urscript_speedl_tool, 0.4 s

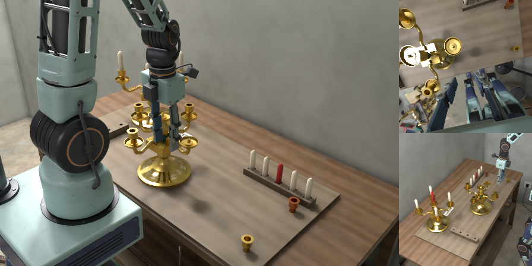R -79 576 934, 1 100 2, 72 1 -69, 50. Base. Camera 1613, 1 51 86, 100 -1 0

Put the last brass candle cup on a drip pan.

speedl(in_tool([0.020, 0.222, 0.064, 0.00, -0.01, 0.00]), a=5)
rq_move(163)
set_base([0.000, 0.000, 0.000])
